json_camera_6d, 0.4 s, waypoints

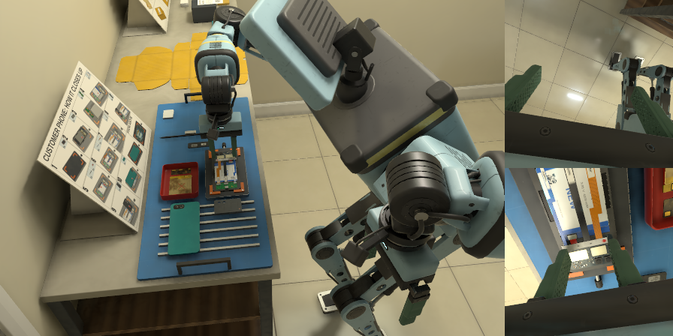R -81 -44 1222, 4 73 69, -100 9 -4, 47. L 210 178 673, 4 73 68, -27 -65 72, 110. Base. Camera 1662, -4 -73 -68
{"right": {"position": [-0.081, -0.044, 1.222], "rotation": [0.089, 0.681, -0.727, -0.995, 0.090, -0.037], "gripper": 0.047}, "left": {"position": [0.210, 0.178, 0.673], "rotation": [-0.963, 0.210, -0.169, -0.266, -0.646, 0.716], "gripper": 0.110}, "base": [0.000, 0.000, 0.000]}

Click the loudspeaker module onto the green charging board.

{"right": {"position": [-0.160, -0.098, 1.281], "rotation": [0.090, 0.676, -0.731, -0.995, 0.089, -0.039], "gripper": 0.077}, "left": {"position": [0.210, 0.178, 0.673], "rotation": [-0.963, 0.210, -0.169, -0.266, -0.645, 0.716], "gripper": 0.110}, "base": [0.000, 0.000, 0.000]}
